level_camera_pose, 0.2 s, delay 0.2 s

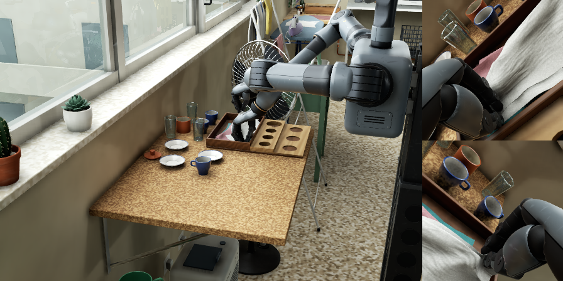R 124 713 2040, 1 98 17, -94 -5 35, 0, tips 14 39 123, 24 49 124, 6 51 126, -13 48 121. L 131 766 1833, 3 100 -4, 94 -4 -33, 2, tips 17 -38 123, 24 -56 125, 6 -56 125, -13 -56 121. Base. Camera 794, 0 39 92, 100 0 0
R531678760501598517406495535000t500500500i500500500m500500500r500500500 L533692708503600496594496467002t500500500i500500500m500500500r500500500 B500500500

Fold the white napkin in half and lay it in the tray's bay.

R530679760499599516406493533000t507534483i498481490m500486492 L533692708503600496594496467003t500501500i500498501r500499500
